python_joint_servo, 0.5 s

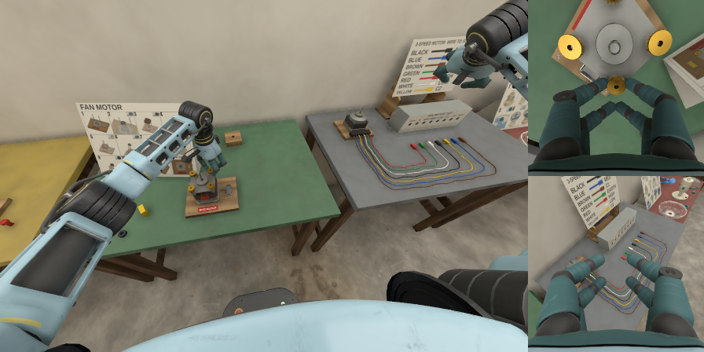R joints 102 82 -81 96 -136 86 -29, 523 -609 1240, 47 -67 -57, -82 -58 0, 28, tips 18 -22 131, 19 22 131, -19 22 131, -19 -23 131. L joints 66 12 -61 59 -123 97 82, 578 97 940, 0 0 -100, 74 68 0, 19, tips 19 18 131, 19 -18 131, -19 -7 128, -19 6 127. Torso joints 752. Base. Camera 127 -14 1444, 60 -10 -79, -17 -99 0
right.servo_j([1.773, 1.432, -1.405, 1.670, -2.382, 1.499, -0.500])
right.gripper.move(0.028)
right.move_thumb(0.018, -0.022, 0.131)
right.move_index(0.019, 0.022, 0.131)
right.move_middle(-0.019, 0.022, 0.131)
right.move_ring(-0.019, -0.023, 0.131)
left.servo_j([1.149, 0.213, -1.057, 1.038, -2.143, 1.688, 1.424])
left.gripper.move(0.019)
left.move_thumb(0.019, 0.018, 0.131)
left.move_index(0.019, -0.018, 0.131)
left.move_middle(-0.019, -0.007, 0.128)
left.move_ring(-0.019, 0.006, 0.127)
torso.move(0.752)
base.move(0.000, 0.000, 0.000)

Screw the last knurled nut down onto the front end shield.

right.servo_j([1.772, 1.435, -1.405, 1.671, -2.381, 1.497, -0.500])
right.move_middle(-0.019, 0.023, 0.131)
right.move_ring(-0.019, -0.022, 0.131)
left.servo_j([1.163, 0.285, -1.152, 1.173, -2.052, 1.669, 0.473])
left.gripper.move(0.006)
left.move_thumb(0.019, 0.016, 0.131)
left.move_index(0.019, -0.016, 0.131)
left.move_middle(-0.019, -0.012, 0.130)
left.move_ring(-0.019, 0.011, 0.129)
